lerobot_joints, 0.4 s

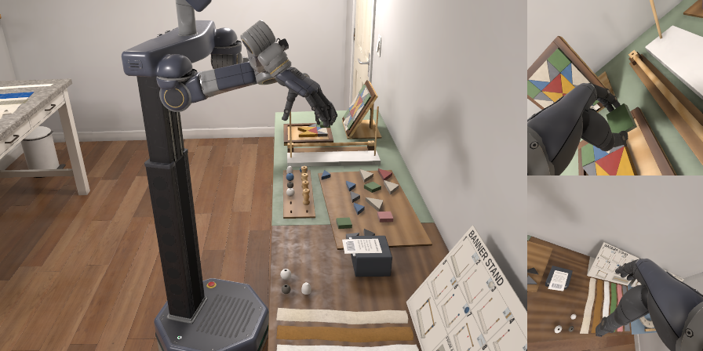R joints -8 107 63 75 -64 -101 -55, 544 -403 538, 3 0 -100, 100 -9 3, 96, tips 15 -12 123, 21 106 124, 4 106 125, -13 107 122, -28 104 102. L joints 94 69 -99 52 101 -37 -36, 390 666 107, 0 -1 -100, -96 -27 0, 45, tips 15 -16 124, 24 -76 126, 7 -76 125, -10 -42 56, -22 -41 52. Torso joints 758. Base. Camera 823 -1611 1009, -28 84 -46, 95 30 -4
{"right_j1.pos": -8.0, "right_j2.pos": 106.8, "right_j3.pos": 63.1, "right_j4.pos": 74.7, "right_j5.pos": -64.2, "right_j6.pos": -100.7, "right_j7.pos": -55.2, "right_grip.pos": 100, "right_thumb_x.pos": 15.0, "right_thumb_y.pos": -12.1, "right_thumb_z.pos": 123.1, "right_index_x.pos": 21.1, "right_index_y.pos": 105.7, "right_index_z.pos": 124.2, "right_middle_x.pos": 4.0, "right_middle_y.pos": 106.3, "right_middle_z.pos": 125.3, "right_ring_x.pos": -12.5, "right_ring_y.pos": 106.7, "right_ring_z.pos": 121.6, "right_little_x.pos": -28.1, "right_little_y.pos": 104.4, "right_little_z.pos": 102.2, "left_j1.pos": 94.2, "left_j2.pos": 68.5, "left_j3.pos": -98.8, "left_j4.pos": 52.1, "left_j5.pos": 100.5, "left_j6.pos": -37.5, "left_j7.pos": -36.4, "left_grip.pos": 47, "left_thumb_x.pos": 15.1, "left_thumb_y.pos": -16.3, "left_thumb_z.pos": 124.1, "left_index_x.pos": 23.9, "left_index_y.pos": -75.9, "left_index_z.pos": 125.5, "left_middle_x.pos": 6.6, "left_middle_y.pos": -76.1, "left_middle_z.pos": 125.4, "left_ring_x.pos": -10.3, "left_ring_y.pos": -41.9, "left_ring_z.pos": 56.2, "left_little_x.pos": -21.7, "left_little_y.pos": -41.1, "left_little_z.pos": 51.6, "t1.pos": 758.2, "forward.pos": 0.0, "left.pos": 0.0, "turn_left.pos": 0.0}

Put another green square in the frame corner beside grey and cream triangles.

{"right_j1.pos": -7.9, "right_j2.pos": 106.8, "right_j3.pos": 63.2, "right_j4.pos": 74.7, "right_j5.pos": -64.2, "right_j6.pos": -100.7, "right_j7.pos": -55.4, "right_grip.pos": 100, "right_thumb_x.pos": 14.9, "right_thumb_y.pos": -12.0, "right_thumb_z.pos": 123.1, "right_index_x.pos": 21.1, "right_index_y.pos": 105.6, "right_index_z.pos": 124.3, "right_middle_x.pos": 3.9, "right_middle_y.pos": 106.3, "right_middle_z.pos": 125.3, "right_ring_x.pos": -12.6, "right_ring_y.pos": 106.7, "right_ring_z.pos": 121.6, "right_little_x.pos": -28.2, "right_little_y.pos": 104.3, "right_little_z.pos": 102.2, "left_j1.pos": 91.3, "left_j2.pos": 62.6, "left_j3.pos": -94.2, "left_j4.pos": 41.7, "left_j5.pos": 103.1, "left_j6.pos": -37.5, "left_j7.pos": -48.2, "left_grip.pos": 31, "left_thumb_x.pos": 15.9, "left_thumb_y.pos": -27.4, "left_thumb_z.pos": 122.5, "left_index_x.pos": 22.8, "left_index_y.pos": -69.8, "left_index_z.pos": 125.0, "left_middle_x.pos": 6.3, "left_middle_y.pos": -70.9, "left_middle_z.pos": 124.1, "left_ring_x.pos": -10.4, "left_ring_y.pos": -42.1, "left_ring_z.pos": 55.8, "left_little_x.pos": -21.0, "left_little_y.pos": -40.3, "left_little_z.pos": 52.5, "t1.pos": 758.4, "forward.pos": 0.0, "left.pos": 0.1, "turn_left.pos": 0.0}
